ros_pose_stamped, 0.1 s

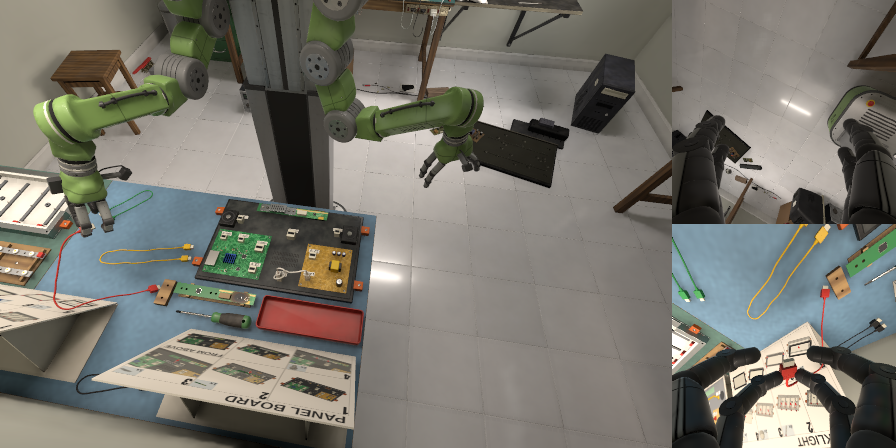R 494 -322 214, 32 -25 -91, 62 78 0, 44, tips 18 -30 130, 18 30 131, -18 20 147, -18 -9 143. L 126 524 141, -17 20 -96, 34 -90 -25, 126, tips 18 74 147, 18 -74 147, -18 -74 147, -18 74 147. Base. Camera 807 286 825, -55 -7 -83, -15 99 1
right_pose: {position: {x: 0.4937, y: -0.3221, z: 0.2142}, orientation: {x: 0.323, y: 0.923, z: -0.067, w: 0.199}}
right_gripper: {position: 0.0443}
right_thumb: {thumb_x: 0.0184, thumb_y: -0.0300, thumb_z: 0.1304}
right_index: {index_x: 0.0184, index_y: 0.0303, index_z: 0.1308}
right_middle: {middle_x: -0.0184, middle_y: 0.0201, middle_z: 0.1472}
right_ring: {ring_x: -0.0184, ring_y: -0.0089, ring_z: 0.1429}
left_pose: {position: {x: 0.1257, y: 0.5236, z: 0.1407}, orientation: {x: -0.974, y: -0.185, z: 0.067, w: 0.116}}
left_gripper: {position: 0.1261}
left_thumb: {thumb_x: 0.0184, thumb_y: 0.0740, thumb_z: 0.1466}
left_index: {index_x: 0.0184, index_y: -0.0741, index_z: 0.1465}
left_middle: {middle_x: -0.0184, middle_y: -0.0741, middle_z: 0.1465}
left_ring: {ring_x: -0.0184, ring_y: 0.0741, ring_z: 0.1465}
base: {forward: 0.0000, left: 0.0000, turn_left: 0.000}

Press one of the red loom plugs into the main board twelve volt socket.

right_pose: {position: {x: 0.4696, y: -0.3482, z: 0.2600}, orientation: {x: 0.407, y: 0.884, z: -0.096, w: 0.207}}
right_gripper: {position: 0.0439}
right_index: {index_x: 0.0184, index_y: 0.0296, index_z: 0.1302}
right_middle: {middle_x: -0.0184, middle_y: 0.0013, middle_z: 0.1397}
right_ring: {ring_x: -0.0184, ring_y: 0.0076, ring_z: 0.1344}
left_pose: {position: {x: 0.1258, y: 0.5235, z: 0.1408}, orientation: {x: -0.974, y: -0.185, z: 0.067, w: 0.116}}
base: {forward: 0.0000, left: -0.0001, turn_left: 0.000}
